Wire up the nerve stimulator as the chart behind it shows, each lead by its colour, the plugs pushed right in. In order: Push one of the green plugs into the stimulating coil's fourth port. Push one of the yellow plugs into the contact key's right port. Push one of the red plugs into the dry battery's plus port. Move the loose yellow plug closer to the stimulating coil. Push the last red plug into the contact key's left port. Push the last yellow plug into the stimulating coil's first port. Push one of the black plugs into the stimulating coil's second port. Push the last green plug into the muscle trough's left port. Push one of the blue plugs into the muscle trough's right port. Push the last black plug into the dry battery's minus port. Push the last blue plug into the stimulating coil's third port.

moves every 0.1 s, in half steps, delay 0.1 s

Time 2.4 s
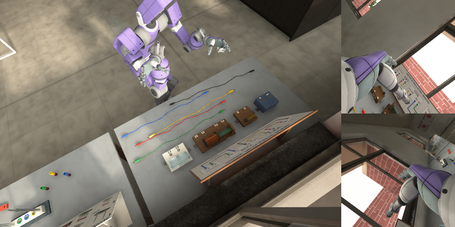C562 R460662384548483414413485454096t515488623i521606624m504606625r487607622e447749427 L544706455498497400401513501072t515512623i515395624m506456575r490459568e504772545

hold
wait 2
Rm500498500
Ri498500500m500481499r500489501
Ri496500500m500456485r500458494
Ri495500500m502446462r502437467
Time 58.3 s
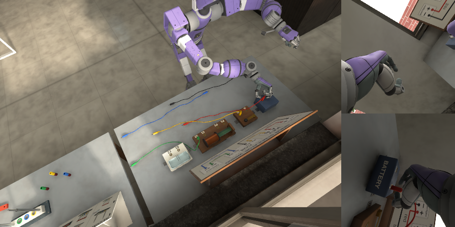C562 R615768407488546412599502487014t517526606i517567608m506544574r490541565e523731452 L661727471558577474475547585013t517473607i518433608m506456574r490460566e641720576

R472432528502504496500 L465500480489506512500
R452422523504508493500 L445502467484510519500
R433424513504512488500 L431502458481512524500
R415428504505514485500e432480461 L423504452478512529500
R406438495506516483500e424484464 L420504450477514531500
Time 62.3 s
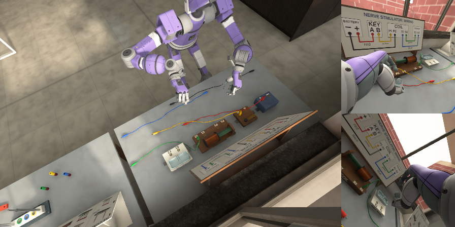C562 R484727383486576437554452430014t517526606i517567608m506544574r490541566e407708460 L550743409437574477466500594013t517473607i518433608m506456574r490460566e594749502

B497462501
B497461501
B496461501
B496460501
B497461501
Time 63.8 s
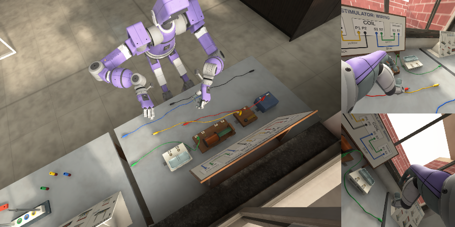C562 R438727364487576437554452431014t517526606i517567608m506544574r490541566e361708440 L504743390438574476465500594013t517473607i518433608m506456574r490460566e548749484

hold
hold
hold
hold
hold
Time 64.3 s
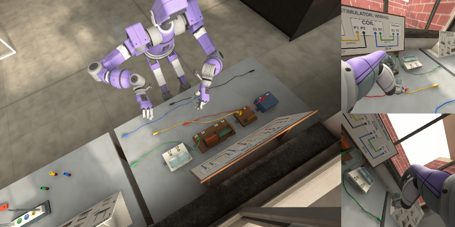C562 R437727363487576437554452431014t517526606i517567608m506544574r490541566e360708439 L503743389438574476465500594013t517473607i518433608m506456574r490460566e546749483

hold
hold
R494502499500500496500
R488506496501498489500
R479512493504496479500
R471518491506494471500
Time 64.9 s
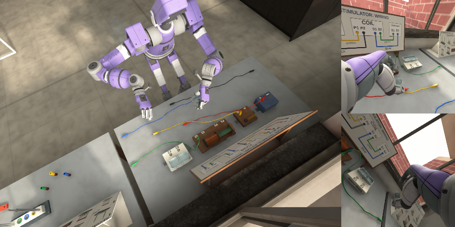C562 R436728363490577437553451431014t517526606i517567608m506544574r490541566e358707440 L503743389438574476465500594013t517473607i518433608m506456574r490460566e546749483

R467522490509494466500
R469528490508492463500
R470530489508492463500
R471534491508492463500
R474536493508494463500
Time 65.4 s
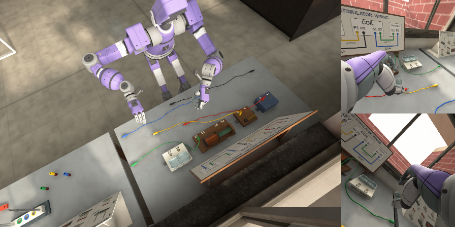C562 R429734360516580442542441430014t517526606i517567608m506544574r490541566e352699451 L503743389438574476465500594013t517473607i518433608m506456574r490460566e546750483

R476538494507494461500
R479538493509494462500
R480538494511492465500
R485540494516492470500
R487544495520494474500e500534500 Le500500500
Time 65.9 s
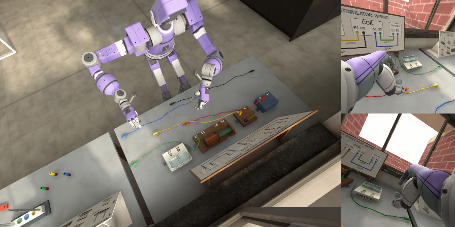C562 R424743359544574450526436428014t517526606i517567608m506544574r490541566e350701454 L503743389438574476465500594013t517473607i518433608m506456574r490460566e546750483

R490540497523496483500e503530499
R493530496521496491500e501526498 Le500502500
R490526497518498496500e502526501 Le500498500
R493518496516498495500e503528504
R496528498522496496500e506530497
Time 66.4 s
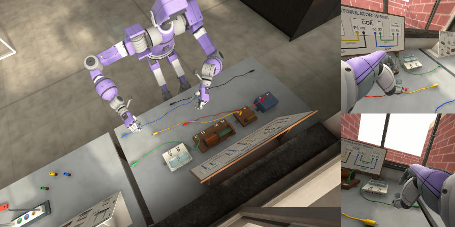C562 R422752358556575464521446419014t517526606i517567608m506544574r490541566e350708454 L503743389438574476465501594013t517473607i518433608m506456574r490460566e546749483

R499536497530494495500e509510482
R497542496534494495500e515484467
R499546497539492495500e520466457
R502542496537492494500
R503544499537492494500
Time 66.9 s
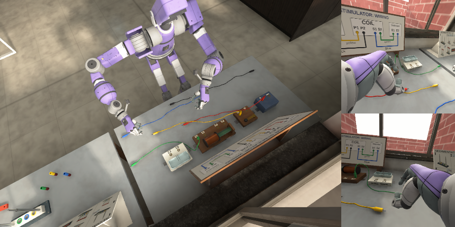C562 R422761359560579488523468408014t517526606i517567608m506544574r490541566e353709449 L503743389438574476465500594013t517473607i518433608m506456574r490460566e546750483

R504540497536494496500
R505540498534494495500e536484453 Le498500499
R505532498527496496500e530496464
R504526500522498498500e523500474
R503512499513498498500e515502485
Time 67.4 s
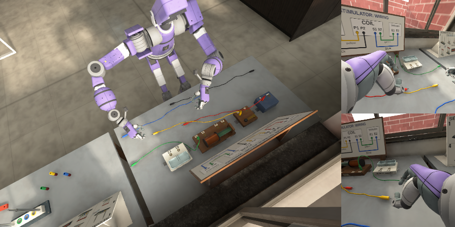C562 R423771360564576515528495404014t517526606i517567608m506544574r490541566e361703437 L503743389438574476465500594013t517473607i518433608m506456574r490460566e546750483

hold
R500500500500500500500
hold
R500500500
hold
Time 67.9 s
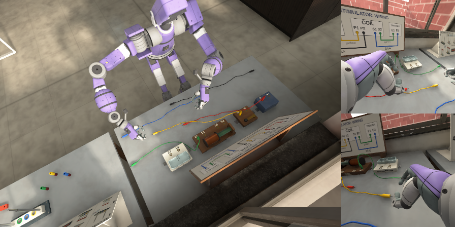C562 R423773360564574519529500404014t517526606i517567608m506544574r490541566e363703435 L503743389438574476465500594013t517473607i518433608m506456574r490460566e546750483

hold
R513512505499498506500
R531526510495494513500e512502490
R552542513494490520500e519508481
R561552516492488523500e529502470
R556554514492490520500
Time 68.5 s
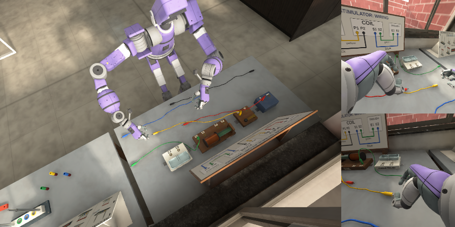C562 R428778362557579520533500405014t517526606i517567608m506544574r490541566e365704433 L503743389438574476465500594013t517473607i518433608m506456574r490460566e546749483

R540544510494492512500
R523536508499496506500
R510524503t500503500i500497500
R504514500t500505500i500495500
R500510500
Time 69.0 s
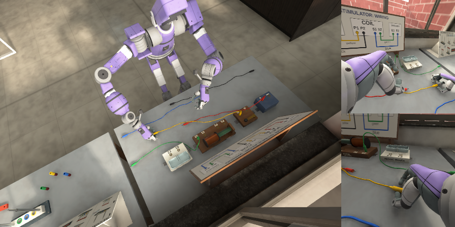C562 R437789364548586520538500408013t517527606i517567608m506544574r490541566e371705427 L503743389438574476465500594013t517473607i518433608m506456574r490460566e546750483

Ri501495500
Ri501495500
Rt500502500
Rt499503500i500495500
Rt499504500
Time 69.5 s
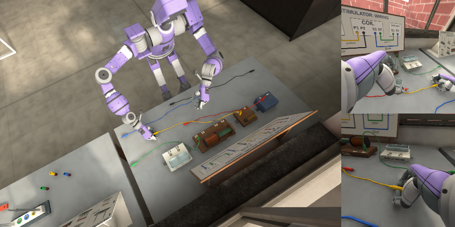C562 R437789364548586520538500407005t518531606i519560607m506544574r490541566e372706427 L503743389438574476465500594013t517473607i518433608m506456574r490460566e546750483

Rt499499500i499500500
R499498502t500502498i501498498m500500499
R499490502t500506497i501494497m500500497r500500497
R501468498t500507497i501493497
R502450496t500503499i500497499m500500497r500500497
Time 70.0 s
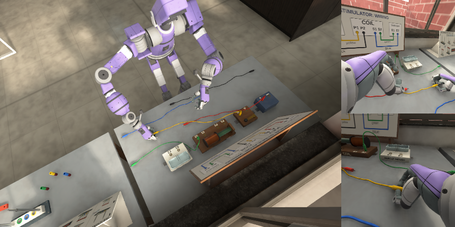C562 R437789364548586520538500407002t518534605i519557607m507544572r490541565e371705427 L503743389438574476465500594013t517473607i518433608m506456574r490460566e546750483

R502446492t500502499m500500497r500500497
R503456495m500500497
R502476496m500500497r500500497
Rm500500497r500501497
hold
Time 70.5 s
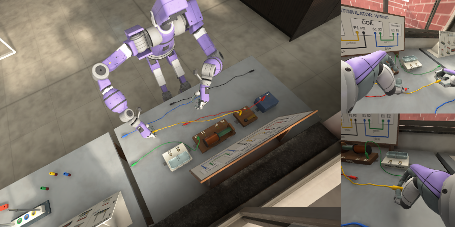C562 R438778363548586520538500407001t518534606i518557608m507544568r490541560e371698428 L503743389438574476465500594013t517473607i518433608m506456574r490460566e546750483

Rm500500497r500501498
R501496498
R504484488
R509468475
R524456458
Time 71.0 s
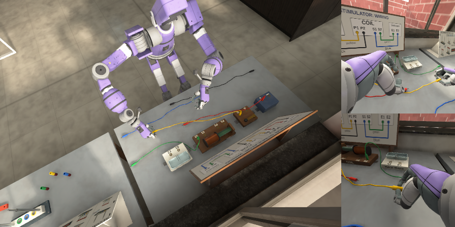C562 R438776361548586520538500407002t518534606i518557608m507544564r490542557e371698427 L503743389438574476465500594013t517473607i518433608m506456574r490460566e546750483

R540456449499502502500
R562472451
R577496461
R584524483498502499500t501502499m500501500r500501500
R583540501t501501499
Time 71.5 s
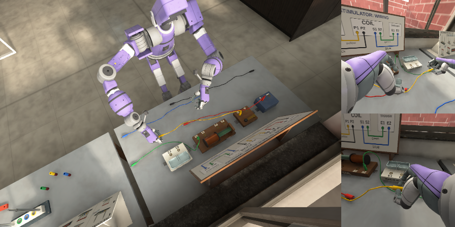C562 R452770351547586519537500407002t518534606i518558608m507544564r490542557e383694420 L503743389438574476465500594013t517473607i518433608m506456574r490460566e546750483

R575550521t501502499i501496498
R568556533500502500500t500501499i501497498
R557556541
R545554544
R526544532
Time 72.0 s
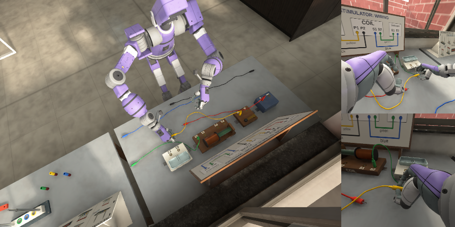C562 R470783357548586518536500407002t518534606i519558607m507545564r490543557e395697414 L503743389438574476465500594013t517473607i518433608m506456574r490460566e546750483

R512532515t500502500i500496499
R504518505t500501500i500499500
Rt500499500i500501500
Ri500502499
R498498499t500498499i500502499
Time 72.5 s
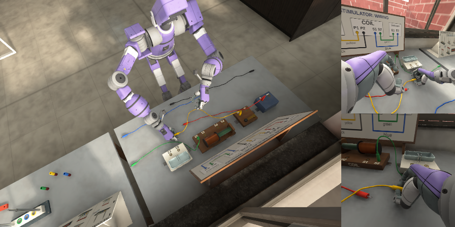C562 R472789360548586518536500407004t518533606i519559608m507545564r490543557e397701413 L503743389438574476465500594013t517473607i518433608m506456574r490460566e546750483

R500488500t500497500i500502500
R500478500t500494501i500506500m500500502r500499501
R500472500i499506500m500499505r500498505
R500476500t499497500i499505500m500499507r500498506
R500486500m500499507r500499506
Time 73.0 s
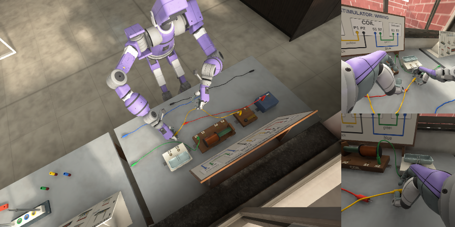C562 R472784360548586518536500407013t518527606i518565607m507544567r490541560e397698413 L503743389438574476465500594013t517473607i518433608m506456574r490460566e546750483

Rr500499504
Rm500500503r500500503
hold
R500500500500498500500r500500501
R501506498500490500500
R501514498500478500500
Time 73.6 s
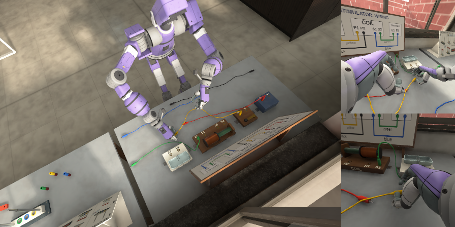C562 R472783360548586518536500407014t517527606i518567607m507544574r490540566e397697413 L503743389438574476465500594013t517473607i518433608m506456574r490460566e546750483

R502520496500468500500
R500520496500466500500
R500520496501468498500
R501518498501472498500t500502500i500498500
R502514501501482498500t500505500i500495500
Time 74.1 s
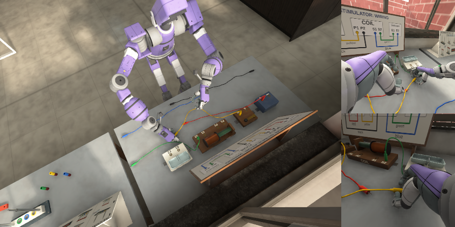C562 R472788360542586530558500419014t517527606i518567607m507544574r490540566e397709413 L503743389438574476465500594013t517473607i518433608m506456574r490460566e546750483

R502508501
R502506501i500495500
Rt500502500i500495500
Rt500502500i500495500
Rt500502500i500495500
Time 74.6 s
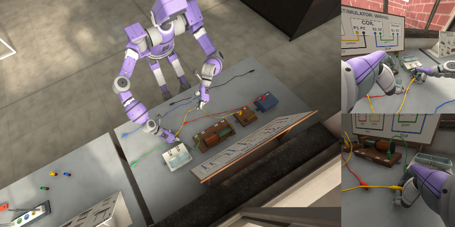C562 R472789360540586533564499424005t517532606i518560608m507544574r490540566e398712413 L502743389438574476465500594013t517473607i518433608m506456574r490460566e546750483

Rt500498500i500499500
Rt501503499i501496498r500500499
R502500501t501508497i502493496m500500497r500500497
R501492503t501510496i502491495
R497476501t501510495m500500497r500500497
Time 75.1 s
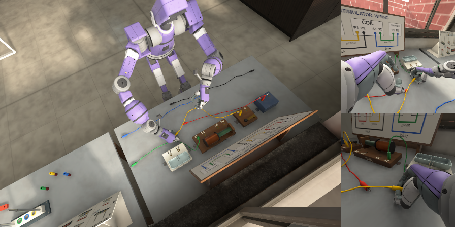C562 R472789360540586533564499424002t518533606i519557608m507544573r490540565e398712413 L503743389438574476465500594013t517473607i518433608m506456574r490460566e546750483

R493456496500502500500i501491496m500500497r500500497
R483434489501508498500m500500497r500500497
R474422484501512498500m500500497r500500497
R463420476502516496500i501491495m500500497r500501497
R453424469505520496500
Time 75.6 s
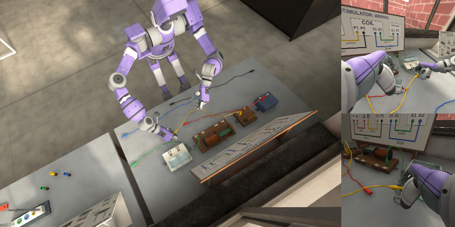C562 R469777358542585532561499421001t518534606i519556608m507544568r490540560e394704414 L503743389438574476465500594013t517473607i518433608m506456574r490460566e546750483

R441436462505520496500m500500497r500501498
R434446459503520495500
R428460456503520495500
R423466453503520495500m500501498r500501499
R421474452502518496500
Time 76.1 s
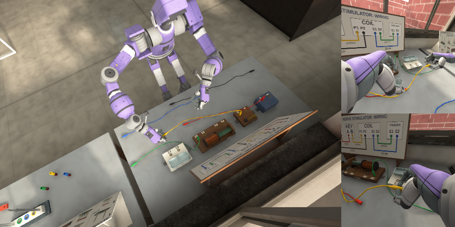C562 R455761349550582526546499411001t518534606i519556608m507544564r490541557e385697418 L503743389438574476465500594013t517473607i518433608m506456574r490460566e546750483

R426482457502516496500
R441490467
R457494478500504500500
R479498489500502500500
hold
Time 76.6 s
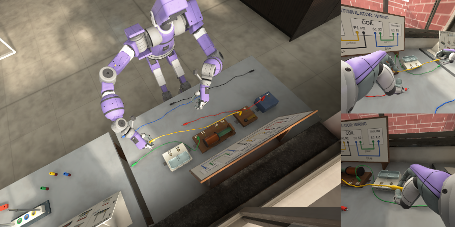C562 R438757339555581521536500407001t518534606i519556608m507545562r490542556e383699419 L503743389438574476465500594013t517473607i518433608m506456574r490460566e546750483

hold
hold
hold
hold
hold
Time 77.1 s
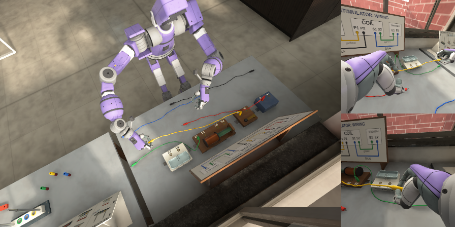C562 R438757338555581521536500407001t518534606i519556608m507545562r490542556e383699419 L503743389438574476465500594013t517473607i518433608m506456574r490460566e546750483

hold
L505514494
L512534486500502500500
L514566478500504500500
L513590475500504500500
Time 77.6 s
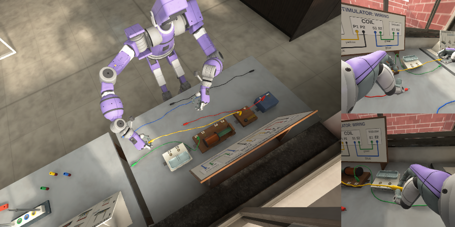C562 R438757338555581521536500407001t518534606i519556608m507545562r490542556e383699419 L504746388437574477465500594013t517473607i518433608m506456574r490460566e546751483

L505606478500504500500
L497602485500504500500e492522516
L492584489500504500500e502508513
L494558495e505502507
L495528497
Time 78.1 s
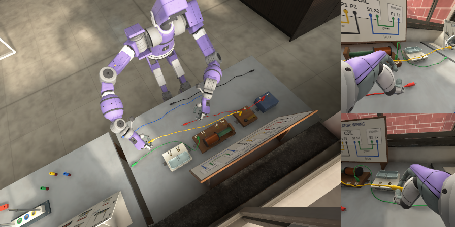C562 R438757338555581521536500407001t518534606i519556608m507545562r490542556e383699419 L504769383436574480469500595013t517473607i518433608m506456574r490460566e544756487

L497510501
hold
hold
L485510494503498495500
Rt500509496r500501500 L467524490504496488500
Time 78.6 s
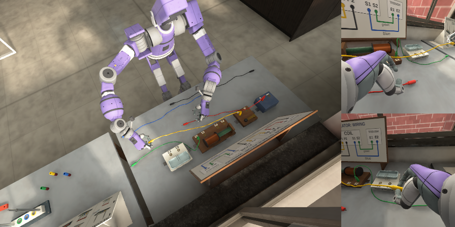C562 R438757338555581521536500407001t518534606i519556608m507545562r490542556e383699419 L504773383437575479469500595013t517473607i518433608m506456574r490460566e544756487

L444540482507494481500
L434552479508492477500
L442550481507492479500
L457546487506494485500
L477534492
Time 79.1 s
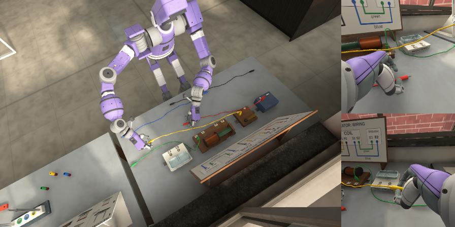C562 R438757338555581521536500407001t518534606i519556608m507545562r490543556e383699419 L491784378450585481464500593013t517473607i518433608m506456574r490460566e533757481

L488526496t500497500i500503500
L496516498t500495500i500505500
L500508500i500505500
L500504500t500497500i500505500
Li501505500
